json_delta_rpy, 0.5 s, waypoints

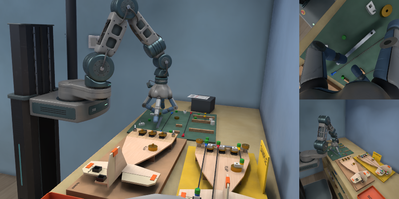R 430 151 846, 0 -1 -100, 98 19 0, 21, tips 0 -20 127, 124 0 138, 0 21 127, -124 0 138. Base. Camera 848 -1126 1254, -34 91 -24, 93 35 4

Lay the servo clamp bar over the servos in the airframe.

{"arm": {"position": {"x": -1.8, "y": 12.5, "z": -22.3}, "rotation": {"roll": 0.4, "pitch": -0.1, "yaw": 0.6}, "thumb": {"thumb_x": 0.0, "thumb_y": 0.0, "thumb_z": 0.7}, "index": {"index_x": 0.9, "index_y": 0.0, "index_z": 0.0}, "middle": {"middle_x": 0.0, "middle_y": -1.1, "middle_z": 0.6}, "ring": {"ring_x": -0.8, "ring_y": 0.0, "ring_z": 0.0}}}
